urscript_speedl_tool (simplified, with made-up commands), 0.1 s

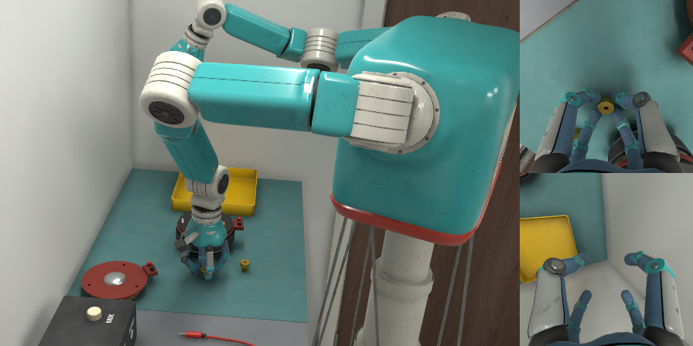R -180 502 1479, -41 91 8, -55 -32 77, 70, tips 0 -42 124, 41 0 123, 0 42 123, -42 0 123. L -64 778 1117, 1 100 1, -96 1 -27, 25, tips 0 19 123, 20 0 123, 0 -19 123, -18 0 123. Base. Camera 801, 3 44 90, 100 -7 0

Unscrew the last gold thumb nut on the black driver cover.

right: speedl(in_tool([0.000, 0.000, 0.000, 0.00, 0.00, 0.00]), a=5)
right: rq_move(114)
right: set_thumb([0.000, 0.000, 0.000])
right: set_index([0.000, 0.000, 0.000])
right: set_middle([0.000, 0.000, 0.000])
right: set_ring([0.000, 0.000, 0.000])
left: speedl(in_tool([0.000, 0.000, 0.000, 0.00, 0.00, 0.00]), a=5)
left: rq_move(184)
left: set_thumb([0.000, 0.000, 0.000])
left: set_index([0.000, 0.000, 0.000])
left: set_middle([0.000, 0.000, 0.000])
left: set_ring([0.000, 0.000, 0.000])
set_base([0.000, 0.000, 0.00])
